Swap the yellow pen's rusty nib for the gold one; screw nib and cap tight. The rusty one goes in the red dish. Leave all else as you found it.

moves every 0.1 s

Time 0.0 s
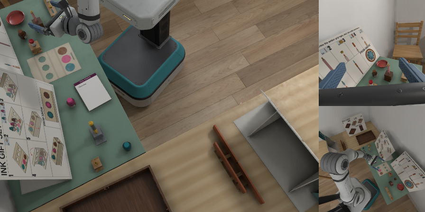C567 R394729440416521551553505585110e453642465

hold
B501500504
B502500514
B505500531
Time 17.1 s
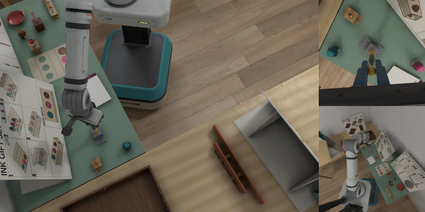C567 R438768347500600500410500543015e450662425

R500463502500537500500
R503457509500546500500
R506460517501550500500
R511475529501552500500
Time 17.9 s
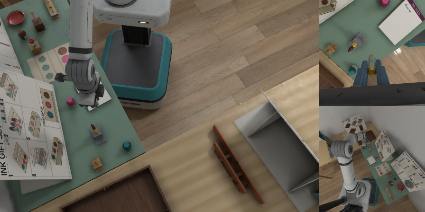C567 R444756363500600500523500597015e454648441

R504549513501553500500
R504551511500553500500
R504550510499553500500
R503547508499550500500
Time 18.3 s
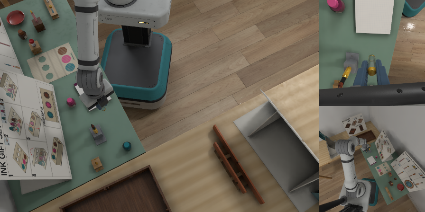C567 R446777368500600501584500555015e454653433

R501541505500544500500
R500531503500532500500
R500521501500520500500
R500512501500510500500
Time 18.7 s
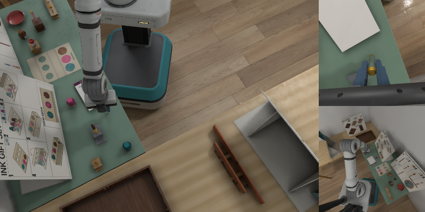C567 R447791369500600501600500509015e453660427

R500507500
hold
R500501500
hold
hold
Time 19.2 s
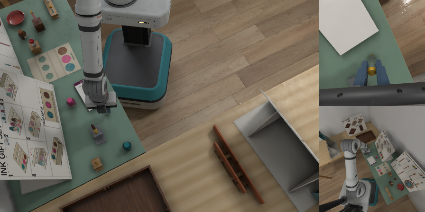C567 R447793369500600501600500506015e453661426

R500500500500500500512
hold
hold
hold
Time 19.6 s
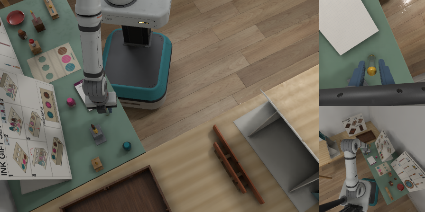C567 R447793369500600501600500506027e453661426

hold
hold
R500495500500505500500
R500489500500513500500
R500479500499524500500
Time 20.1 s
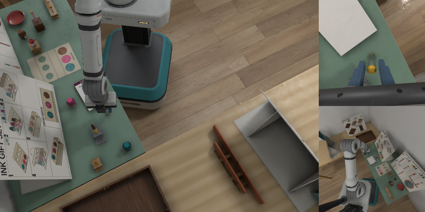C567 R447791369500600501600500498027e453660427

R500471499499535500500
R498464495500544500500
R496461490500549500500
R495462485500552500500
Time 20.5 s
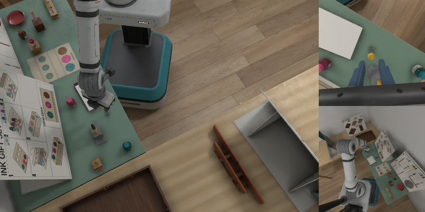C567 R446777367500600500582500443027e453654433

R494465482500553500500
R492472476500553499500
R490480471500554499500
R488490467500554500500
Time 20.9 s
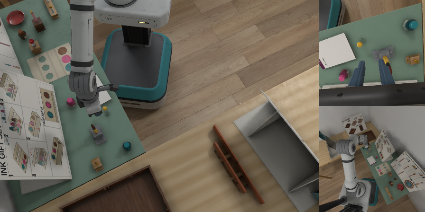C567 R443766359500600500530500404027e452654433

R488498465500553500500
R491510474500548500500
R495518485500542500500
R498518495500530500500
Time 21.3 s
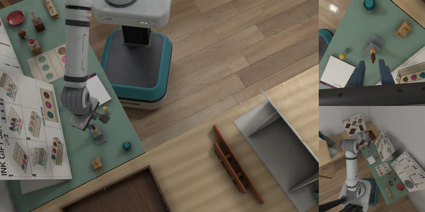C567 R439768347500600501453501412027e450662426

R500513499499519500473
R500507500499509500500
hold
hold
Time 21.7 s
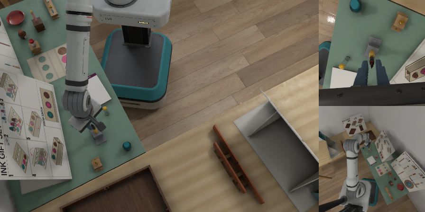C567 R439772346500600500438501422011e450663424

hold
hold
hold
hold
R500499501500477500500
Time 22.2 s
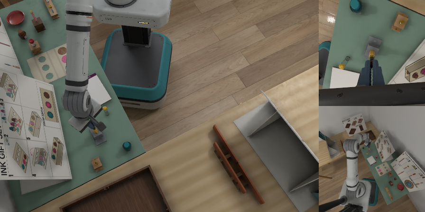C567 R439772347500600500438501421003e450663424

R500499500500454500500
R500499500500442501500
R500499500500441501500
R500499500500441500500
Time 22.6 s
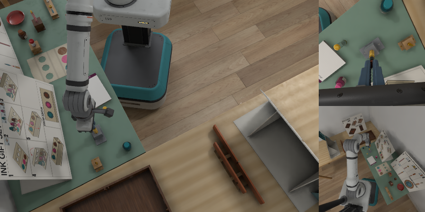C567 R439772347500600501506501400004e450663424

R499499500500441500500
R500499500500441500500
R500499500500442500500
R500499500500442500500
